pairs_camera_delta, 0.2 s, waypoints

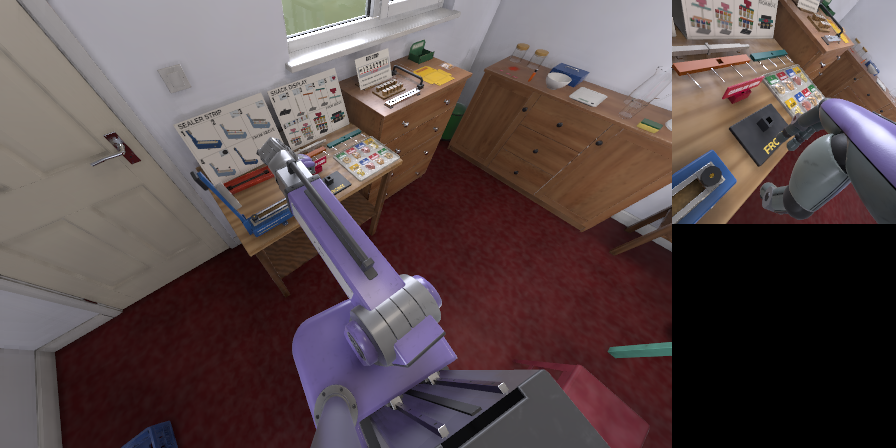R -131 -183 876, 0 55 84, 56 -69 45, 49, tips 15 15 122, 24 80 123, 6 80 123, -9 31 78, -18 32 70. Base. Camera 831, 0 -55 -84

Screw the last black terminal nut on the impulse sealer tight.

position x=+3 y=-1 z=-3 rotation rx=+0.0 ry=-2.1 rz=-3.4 grip=+1 thumb thumb_x=+0 thumb_y=+0 thumb_z=+0 index index_x=+0 index_y=+0 index_z=+0 middle middle_x=+0 middle_y=+0 middle_z=+0 ring ring_x=+0 ring_y=+0 ring_z=-1 little little_x=+0 little_y=+1 little_z=+1 | base forward=+0 left=+0 turn_left=+0.0
